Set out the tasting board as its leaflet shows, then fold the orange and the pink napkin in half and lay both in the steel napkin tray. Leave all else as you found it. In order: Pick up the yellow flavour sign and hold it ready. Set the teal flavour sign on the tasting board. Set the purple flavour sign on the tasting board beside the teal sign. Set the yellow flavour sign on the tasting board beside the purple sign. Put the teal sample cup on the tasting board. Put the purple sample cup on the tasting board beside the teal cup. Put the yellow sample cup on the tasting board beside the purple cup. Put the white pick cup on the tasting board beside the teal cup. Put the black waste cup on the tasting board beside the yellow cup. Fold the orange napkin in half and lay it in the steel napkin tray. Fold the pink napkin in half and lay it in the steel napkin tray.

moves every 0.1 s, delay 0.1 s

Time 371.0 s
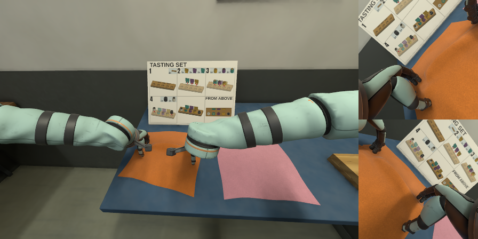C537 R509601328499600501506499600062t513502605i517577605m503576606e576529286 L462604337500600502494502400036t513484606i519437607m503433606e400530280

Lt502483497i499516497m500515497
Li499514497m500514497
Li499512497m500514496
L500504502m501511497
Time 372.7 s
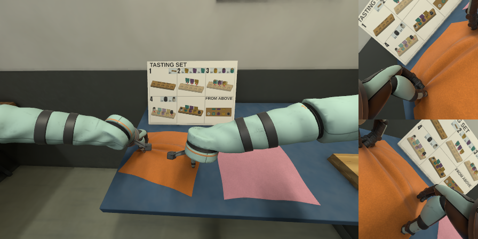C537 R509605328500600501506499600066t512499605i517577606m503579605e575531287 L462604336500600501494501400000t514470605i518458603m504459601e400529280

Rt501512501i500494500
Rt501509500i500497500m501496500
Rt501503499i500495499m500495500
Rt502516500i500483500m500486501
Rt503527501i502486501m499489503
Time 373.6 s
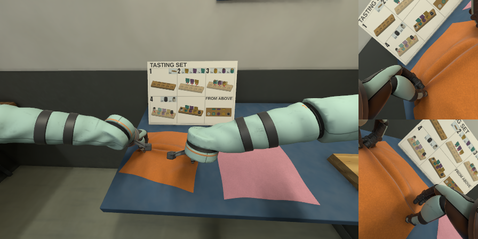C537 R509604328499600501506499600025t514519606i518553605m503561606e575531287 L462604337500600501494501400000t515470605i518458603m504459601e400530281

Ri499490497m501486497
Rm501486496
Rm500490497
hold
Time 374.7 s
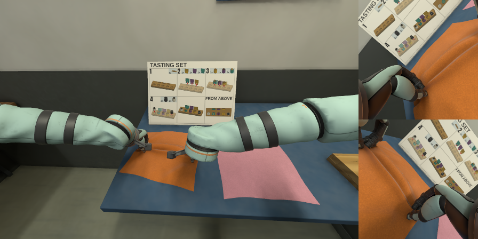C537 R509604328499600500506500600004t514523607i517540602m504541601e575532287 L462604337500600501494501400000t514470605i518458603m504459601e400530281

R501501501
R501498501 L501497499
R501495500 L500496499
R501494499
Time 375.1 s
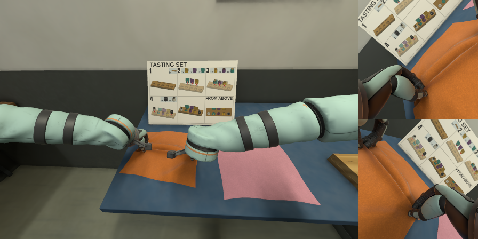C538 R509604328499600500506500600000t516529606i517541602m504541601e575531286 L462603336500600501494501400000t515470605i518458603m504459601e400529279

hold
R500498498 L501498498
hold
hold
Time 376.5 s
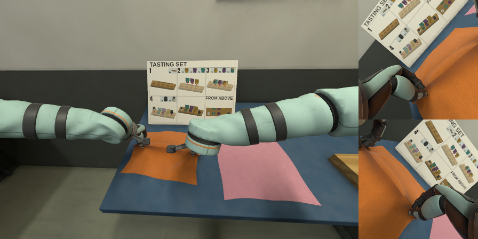C538 R509594327499600501506499600000t516530606i517542603m504541601e577525283 L462594336500600501494501400000t515470605i518458603m504459601e399525277

R501454499 L500454499e501481490
R500455500 L501455499e502481490
R500461500 L501461499
R502468500 L502467499
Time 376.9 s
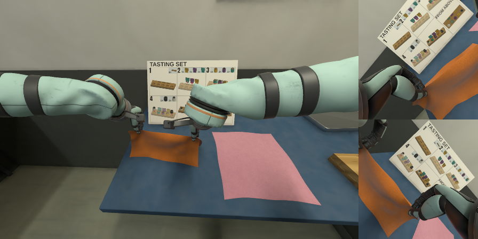C538 R509575327499600501506499600000t516530606i517542603m504541601e578516279 L462575336500600501494501400000t515470605i518458603m504459601e398516272

R509474503500498500500 L508473499500498500500
R518478508500496500500 L516478497500496500500
R530481514500493500500 L528480497500492501500
R539481519500490500500 L538480496500490501500
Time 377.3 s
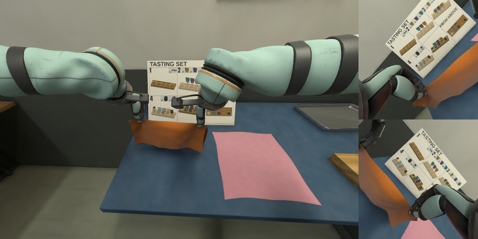C538 R519564333500600500497500600000t516530606i517542603m504541601e585513274 L471564335499600501503501400000t515470605i518458603m504459601e406511273

R543482521500489500500 L543481495500489500500
R542483521500489500500 L543483495500489500500
R538485519500490499500 L540485495500490500500
R533487517500491499500 L535487496500491499500
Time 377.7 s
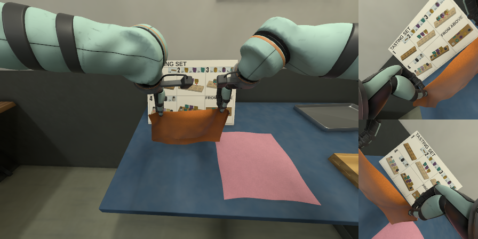C538 R535558341500600500483500599000t516530606i517542603m504541601e596517269 L487558334499600500517500402000t515470605i518458603m504459601e425503276

R524490513500493500500 L527490497500493499500
R516493509501495500500 L519493497500495500500
R507496504 L509496498
R501498500 L501497499501500499500
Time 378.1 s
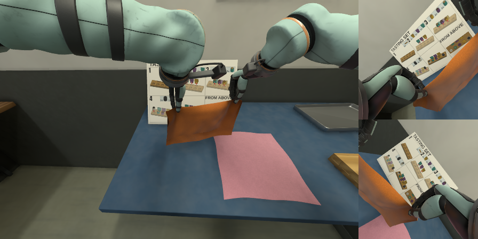C538 R543555346499600500475500597000t516530605i517542603m504541601e599518268 L496555333499600499525500403000t515470605i518458603m504459601e435500276

L498498499501500499500
hold
hold
hold
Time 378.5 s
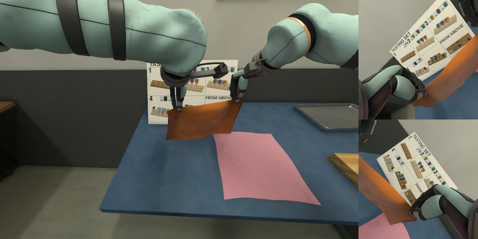C538 R543555346500600500475500597000t516530605i517542603m504541601e599518268 L496555334500600500525500403000t515470605i518458603m504459601e435500276

hold
R498498498
hold
hold
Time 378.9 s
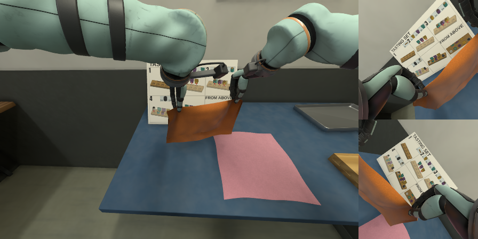C538 R543555346500600500475500597000t516530605i517542603m504541601e599518268 L496555334500600500525500403000t515470605i518458603m504459601e435500276

hold
R499499499499499500500
hold
hold
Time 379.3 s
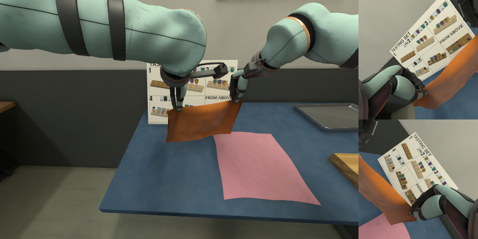C538 R543555346500600499474501597000t516530605i517542603m504541601e599518268 L496555334500600500525500403000t515470605i518458603m504459601e435500276

hold
hold
R500498499
hold
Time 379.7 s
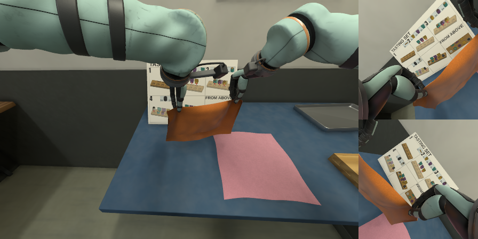C538 R543555346500600499474501597000t516530605i517542603m504541601e599518268 L496555334500600500525500403000t515470605i518458603m504459601e435500276

hold
hold
hold
hold
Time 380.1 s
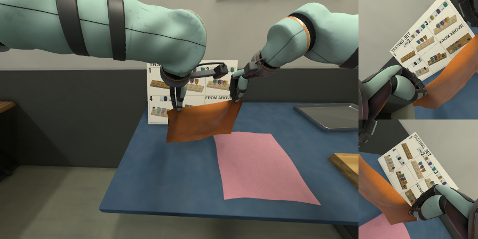C538 R543555346500600499474501597000t516530605i517542603m504541601e599518268 L496555334500600500525500403000t515470605i518458603m504459601e435500276

hold
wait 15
B501498499
B503493498
B507486496
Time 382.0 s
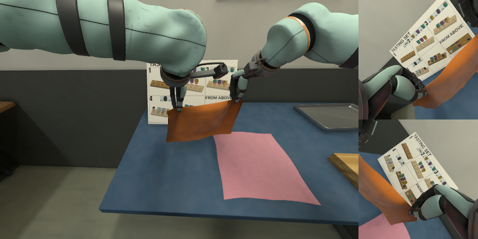C538 R543555346500600499474500597000t516530605i517542603m504541601e600519269 L496555334500600500525500403000t515470605i518458603m504459601e437500276

B511478494
B514471491
B516465489
B519459488
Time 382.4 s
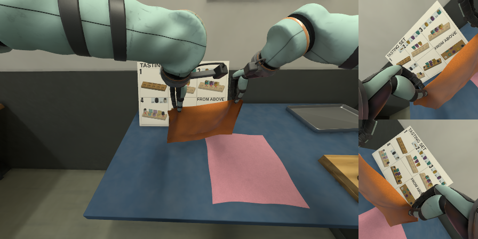C538 R543556346500600499474501597000t516530605i517542603m504541601e599519268 L496555334500600500525500403000t515470605i518458603m504459601e436500276

B522453486
B524448484
B526444483
B527441483
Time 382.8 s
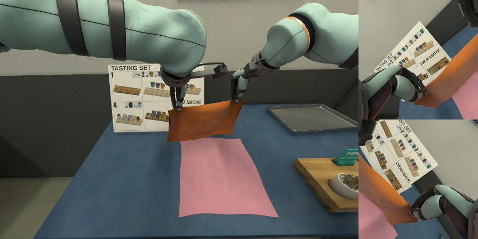C538 R543555346500600499474501597000t516530605i517542603m504541601e603519269 L496555334500600500525500403000t515470605i518458603m504459601e440500278

B528439482
B528438481
B529437481
B529438482
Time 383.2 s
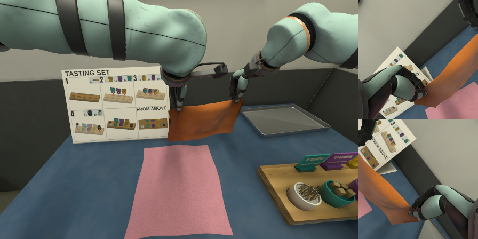C538 R543555346500600499474500597000t516530605i517542603m504541601e599518268 L496555334500600500525500403000t515470605i518458603m504459601e435500276

B528440482
B526443482
B524446484
B523450485
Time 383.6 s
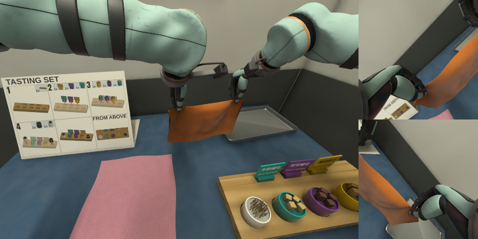C538 R543555346500600499474501597000t516530605i517542603m504541601e602518268 L496555333500600500525500403000t515470605i518458603m504459601e438500277

B521455487
B518461488
B515467490
B512474492
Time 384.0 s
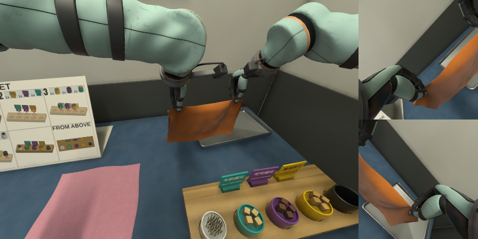C538 R542556346499600499474501597000t516530605i517542603m504541601e598518268 L496555333500600500525500403000t515470605i518458603m504459601e434500275

B509481495
B506489497
hold
hold
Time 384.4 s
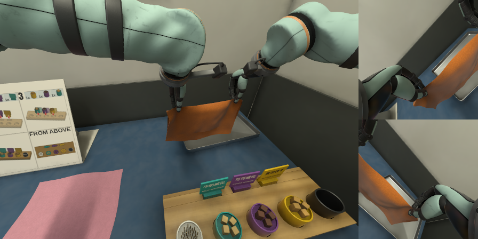C538 R542555346499600499474500597000t516530605i517542603m504541601e597518268 L495555333500600500525500403000t515470605i518458603m504459601e434500275

hold
hold
hold
hold
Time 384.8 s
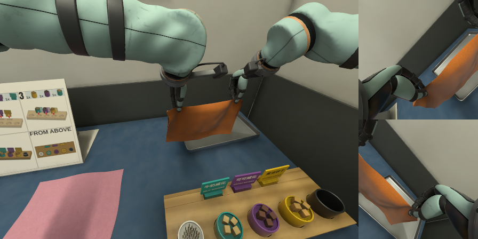C538 R543555346500600499474500597000t516530605i517542603m504541601e599519269 L496555334500600500525500403000t515470605i518458603m504459601e435500276

hold
hold
hold
hold
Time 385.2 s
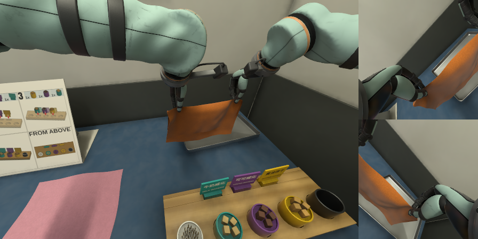C538 R543555346500600499474501597000t516530605i517542603m504541601e599518268 L496555334500600500525500403000t515470605i518458603m504459601e435500276

hold
hold
hold
hold
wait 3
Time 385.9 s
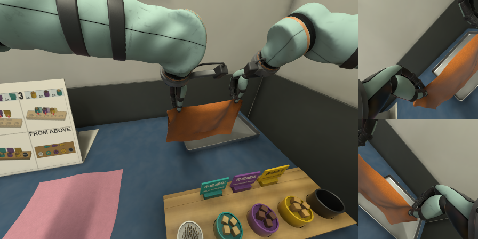C538 R543555346500600499474501597000t516530605i517542603m504541601e599518268 L496555334500600500525500403000t515470605i518458603m504459601e435500276

hold
hold
hold
hold
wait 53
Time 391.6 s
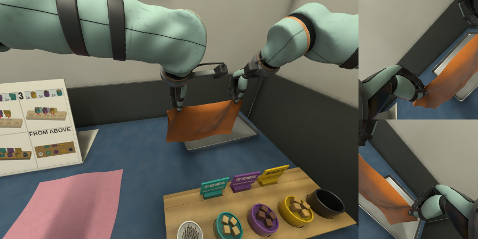C538 R543555346500600499474501597000t516530605i517542603m504541601e599518268 L496555334500600500525500403000t515470605i518458603m504459601e435500276

hold
hold
hold
hold
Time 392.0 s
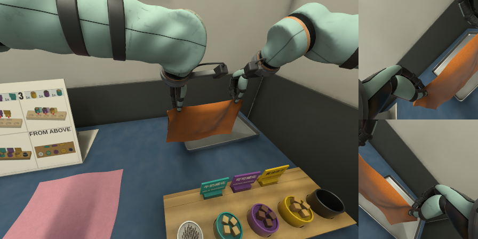C538 R543555346500600499474501597000t516530605i517542603m504541601e599518268 L496555334500600500525500403000t515470605i518458603m504459601e435500276

hold
hold
hold
hold
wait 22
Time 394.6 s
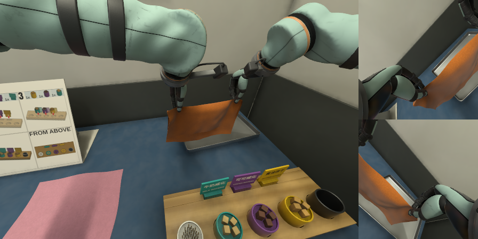C538 R543555346500600499474501597000t516530605i517542603m504541601e599518268 L496555334500600500525500403000t515470605i518458603m504459601e435500276

hold
hold
hold
hold
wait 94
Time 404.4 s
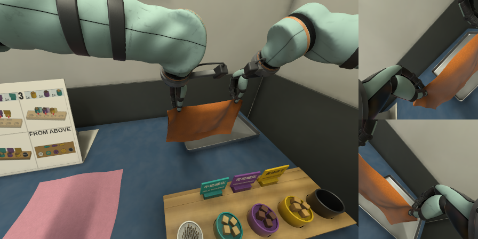C538 R543555346500600499474501597000t516530605i517542603m504541601e599518268 L496555334500600500525500403000t515470605i518457603m504459601e435500276

hold
hold
hold
hold
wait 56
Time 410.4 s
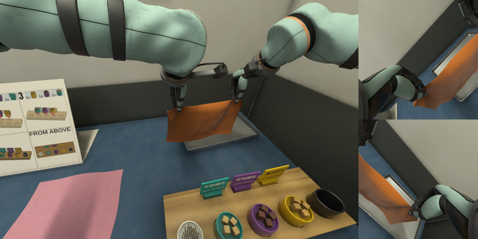C538 R543555346500600499474501597000t516530605i517542603m504541601e599518268 L496555334500600500525500403000t515470605i518457603m504459601e435500276

hold
hold
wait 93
R508498501502501500500 L508499501502501500500
R518498504505502501500 L518499504504502501500
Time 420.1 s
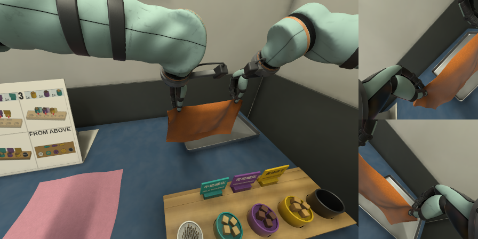C538 R544555346500600501475499597000t516530605i517542603m504541601e600519268 L498555334500600501525501403000t515470605i518457603m504459601e437501276

R528499508507503501500 L528499507507503501500
R534499510508504501500 L535499509508503501500
R535500510508504502500 L536501510508503502500
R532501509508503502500 L533502509509504502500
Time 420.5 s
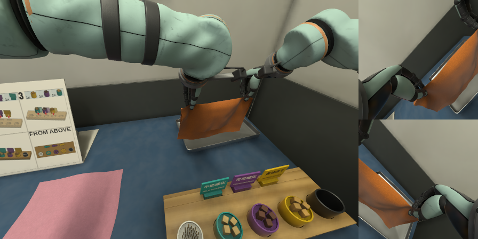C538 R556556351498599510480489597000t516530605i517542603m504541601e607522263 L510555338498599510521510403000t515470605i518457603m504459601e450503278

R525504507507503501500 L526504507507503501500
R517507505505502500500 L518508505505502500500
R508514502503501500500 L508516502
R501522500 L500523501
